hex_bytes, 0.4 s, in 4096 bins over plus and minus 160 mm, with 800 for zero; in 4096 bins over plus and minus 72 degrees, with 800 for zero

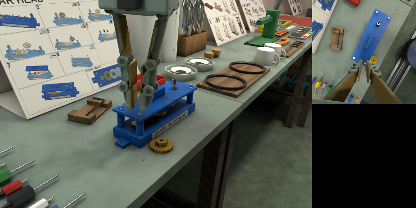R -25 223 507, 0 100 0, 96 0 -30, 15. Base. Camera 331, 2 42 91, 100 -4 0

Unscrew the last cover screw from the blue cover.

7F28258387FB7FDB75EAC800800800
